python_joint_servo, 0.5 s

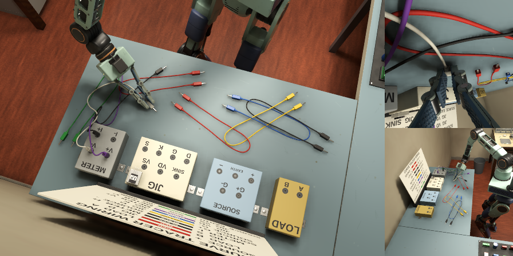R joints 21 61 -8 96 63 65 22, 508 -16 822, 12 76 -64, -99 16 0, 11. Torso joints 388. Base. Camera 729 342 1772, -23 -18 -95, -58 81 -1
arm.servo_j([0.373, 1.069, -0.135, 1.674, 1.102, 1.140, 0.392])
arm.gripper.move(0.011)
torso.move(0.388)
base.move(0.000, 0.000, 0.000)

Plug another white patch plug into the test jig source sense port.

arm.servo_j([0.322, 0.908, -0.149, 1.738, 1.046, 1.123, 0.405])
arm.gripper.move(0.000)
